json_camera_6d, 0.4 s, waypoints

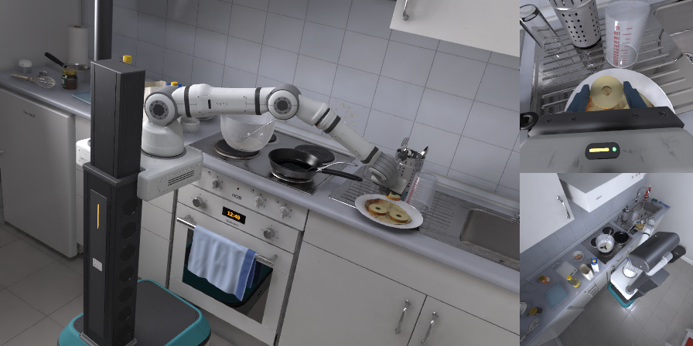R 476 69 1687, 39 40 83, 74 40 -54, 62. Base. Camera 771, 16 -89 -42
{"arm": {"position": [0.476, 0.069, 1.687], "rotation": [0.552, -0.821, 0.143, 0.739, 0.403, -0.539], "gripper": 0.062}, "base": [0.000, 0.000, 0.000]}

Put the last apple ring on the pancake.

{"arm": {"position": [0.478, 0.089, 1.697], "rotation": [0.544, -0.827, 0.142, 0.743, 0.396, -0.540], "gripper": 0.058}, "base": [0.000, 0.000, 0.000]}
